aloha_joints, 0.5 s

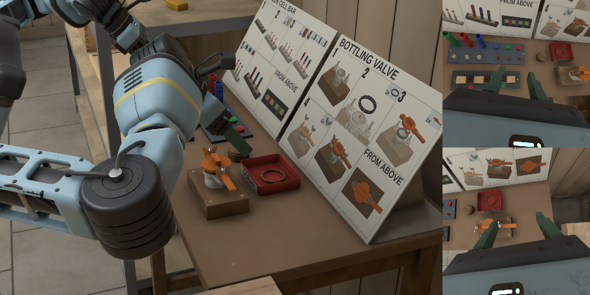R joints 120 50 -77 124 -114 86 65, 533 -192 202, 60 7 -79, 13 -99 1, 80. L joints 123 64 -81 133 65 -76 -120, 506 234 201, 67 -14 -73, -20 -98 0, 48. Torso joints 400. Base. Camera 227 -1070 691, 27 83 -48, 95 -32 -2
[2.145, 1.116, -1.420, 2.322, 1.127, -1.322, -2.087, 0.44, 2.093, 0.875, -1.339, 2.159, -1.996, 1.509, 1.132, 0.73, 0.400, 0.000, 0.000, 0.000]

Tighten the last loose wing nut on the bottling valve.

done
